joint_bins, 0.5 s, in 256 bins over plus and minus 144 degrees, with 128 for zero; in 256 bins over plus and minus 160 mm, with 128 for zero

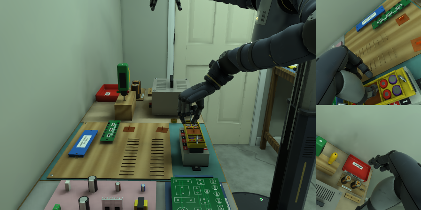R joints 100 47 -71 121 -106 98 -110, 483 -155 438, 0 0 -100, 100 0 0, 96, tips 15 -12 123, 21 106 124, 4 106 125, -13 107 122, -28 104 102. L joints 47 71 -91 134 7 -70 93, 392 273 97, 6 3 -100, -99 -16 -7, 7, tips 15 -30 124, 16 -60 125, 6 -44 74, -10 -40 66, -22 -39 59. Torso joints 838. Base. Camera 443 1026 430, 6 -93 -35, -100 -6 1

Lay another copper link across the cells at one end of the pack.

128 128 128 128 128 128 128 255 128 128 128 128 128 128 128 128 128 128 128 128 128 128 128 133 113 128 115 136 133 117 18 128 128 128 128 126 128 128 128 128 128 128 128 128 128 128 128 128 128 128
